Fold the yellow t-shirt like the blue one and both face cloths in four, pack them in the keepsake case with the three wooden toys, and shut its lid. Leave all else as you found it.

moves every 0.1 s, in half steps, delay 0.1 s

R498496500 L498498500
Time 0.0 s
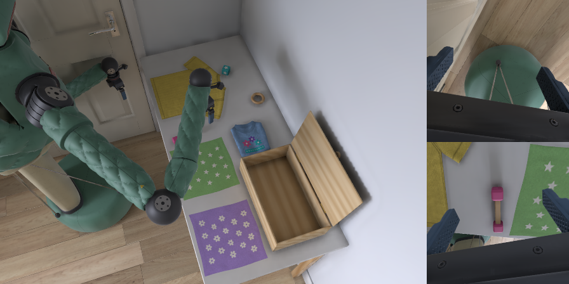C559 R484810462500600500561500421110e455769341 L361893558500600500561500421110e250882519

B500497500
B498489500
R498498498 B497479500
B496470500
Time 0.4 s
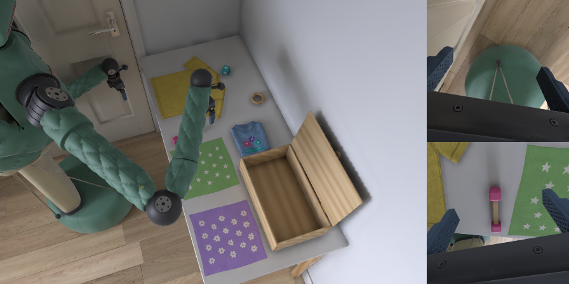C559 R486810460500600500561500421110e456769340 L363893556500600500561500421110e251882517

B495462500
B494455501
B493453501
B493453500
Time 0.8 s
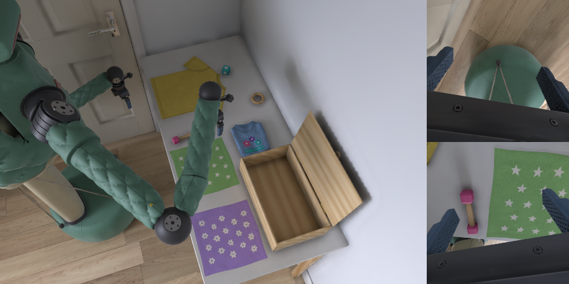C559 R495810444500600500561500421110e463769326 L371892540500600500561500421110e259882503

B494454500
B494459500
B495467500
B497475500
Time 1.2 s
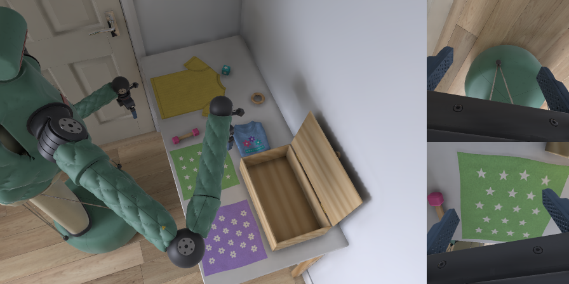C559 R504810428499600500561500421110e474769309 L381892524500600500561500421110e269882486

B498485500
hold
hold
hold
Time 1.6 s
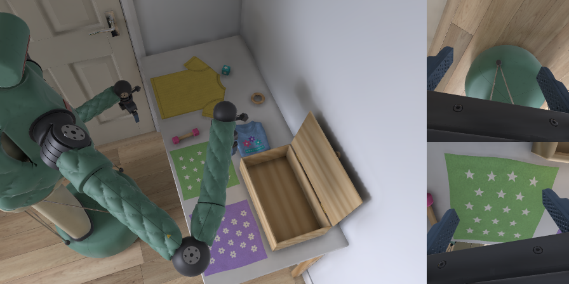C559 R507810424500600500561500421110e478770303 L383893519500600500561500421110e272882480

hold
hold
R498496498
R496490501e503498503 L498492500e505494503
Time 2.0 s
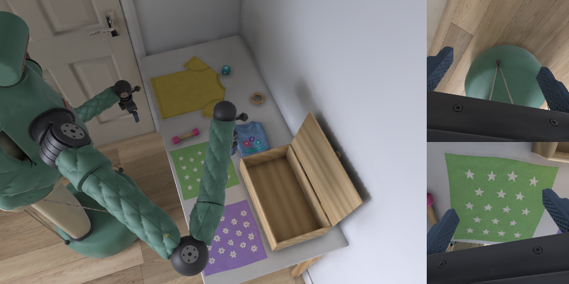C559 R507810424500600500561500421110e477769303 L383893519500600500561500421110e272882480

R497480503e503488503 L497482503e505486503
R497472503e500478502 L497474503e506476501
R496464501e500470502 L498466500e506468501
R498456498e500464502 L500458498e507462503
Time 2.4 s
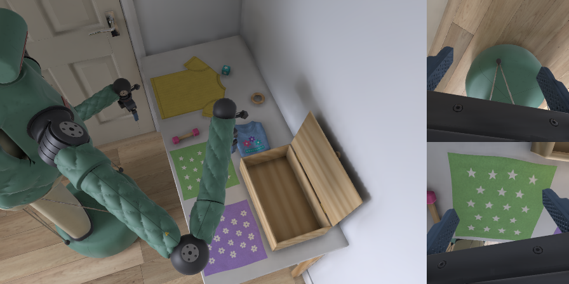C559 R506806424500600500561500421110e477766303 L383888520500600500561500421110e272879480

R498450498e500462502 L498452498e509460502
R498444500e503460503 L498446500e511460504
R496452501e503462503 L498454500e509462502
R496458501e500464502 L498458500e507462503
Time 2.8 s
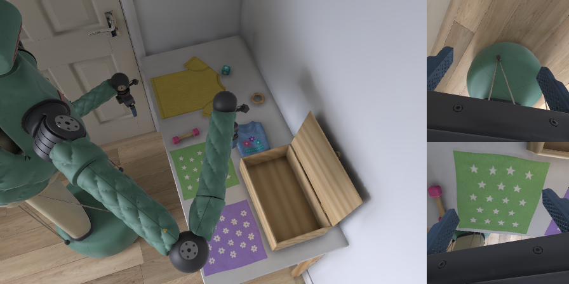C559 R507795424500600500561500421110e477757303 L383878519500600500561500421110e273870480

R498460500e500464502 L498460500e507462503
R498456500e500464502 L498458500e507462503
R496456501e500464502 L498460500e506460501
R496456501e500462502 L498458500e506458501
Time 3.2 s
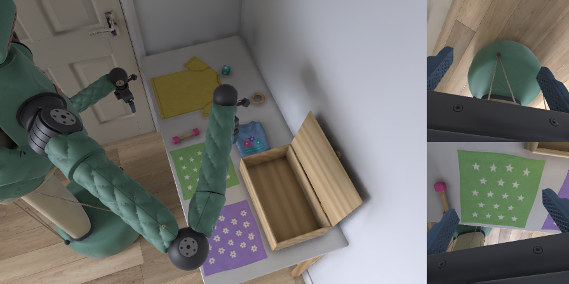C559 R507787424500600500561500421110e477749303 L383869519500600500561500421110e273861480

R498454500e500460502 L498454500e507458503
R498456500e500460502 L498458500e507460503
R496456501e500462502 L498458500e507460503
R496456501e500462502 L498458500e506460501
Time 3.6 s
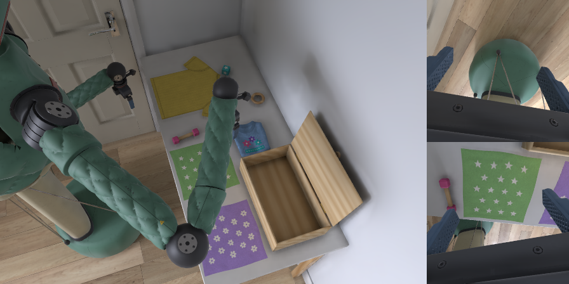C559 R507778424500600500561500421110e477739303 L383860519500600500561500421110e273852480

R496454501e500460502 L498454500e509460502
R498456498e500462502 L498458500e506460501
R498454500e500460502 L498456500e507458503
R496454501e500460502 L498456500e507458503
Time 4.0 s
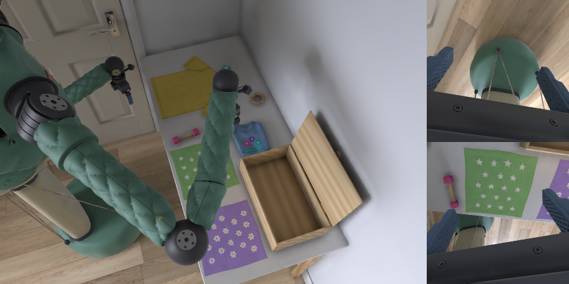C559 R507768424500600500561500421110e477730303 L383851520500600500561500421110e273843480

R496454501e500462502 L498456500e507460503
R496456501e500462502 L498458500e506460501
R498454500e500460502 L496454501e506458501
R496454501e500460502 L496456501e506458501
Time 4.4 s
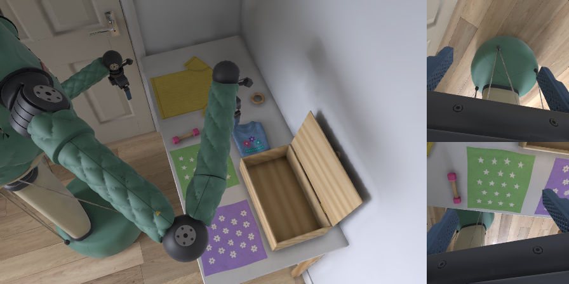C559 R507759424500600500561500421110e477721303 L383842520500600500561500421110e273834480

R496452501e500460502 L498454498e509458502
R496452501e500460502 L498456498e509460502
R498458500e500464502 L498458500e509462502
R498460500e500464502 L498460500e507462503
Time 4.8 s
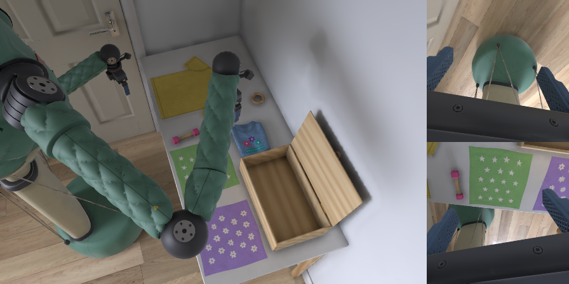C559 R507751424500600500561500421110e477711303 L383833519500600500561500421110e272824480

R496462501e500464502 L498464500e506460501
R496470499e500466500 L496472501e504462499
R496478499e500478502 L496480501e504476501
L498490500e507492503
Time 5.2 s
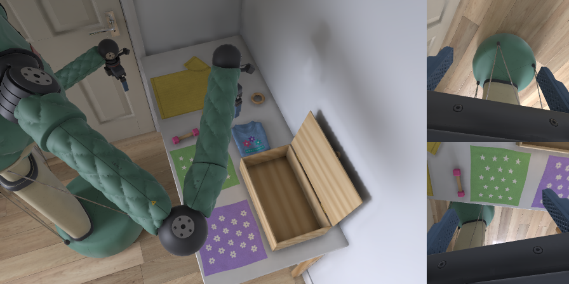C559 R507743424500600500561500421110e477703303 L383826520500600500561500421110e272815480

hold
hold
hold
hold
